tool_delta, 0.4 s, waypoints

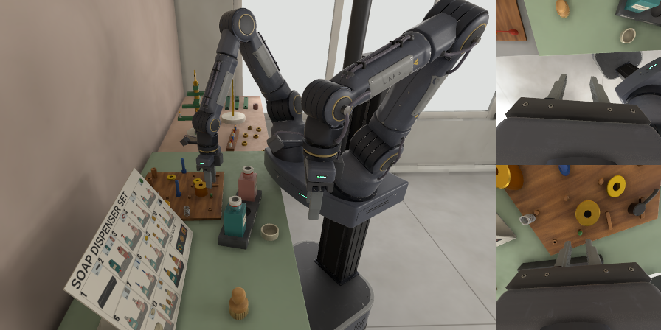R -130 585 888, 0 100 0, 26 0 97, 27. L 136 391 503, 0 100 0, 11 0 99, 46. Base. Camera 672, 0 50 86, 100 0 0

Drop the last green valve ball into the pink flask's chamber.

R505505552500500501500 L500500500500500500500
